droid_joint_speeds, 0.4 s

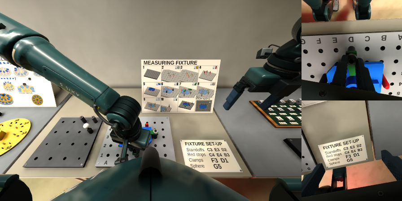R joints 111 75 -86 125 -71 107 -127, 332 -306 242, 0 0 -100, 0 -100 0, 110. L joints 120 17 -120 135 -82 56 92, 256 59 91, 0 0 -100, 27 96 0, 17. Torso joints 396. Base. Head 0 44. Camera 111 0 477, 72 0 -69, 0 -100 0

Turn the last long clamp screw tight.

[-0.01, 0.01, 0.00, 0.01, -0.01, -0.01, 0.00, 0.00, 0.11, -0.06, -0.10, 0.02, 0.04, -0.15, 2.11, 0.85, 0.003, 0.000, 0.000, 0.000, 0.00, 0.00]
